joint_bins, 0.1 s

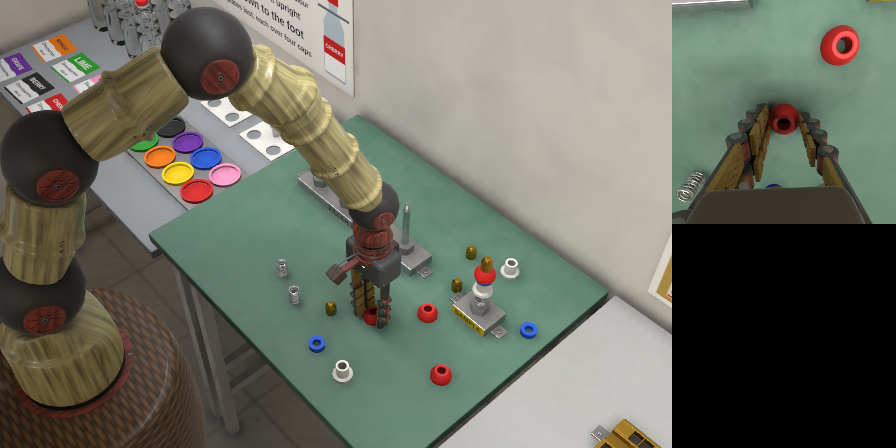R joints 17 20 37 96 0 26 -17, 524 -152 22, 1 0 -100, -1 -100 0, 35. Torso joints 274. Base. Camera -88 -809 1203, 43 53 -73, 76 -65 -3

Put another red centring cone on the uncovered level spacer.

126 124 126 130 128 132 130 1 128 128 128 128
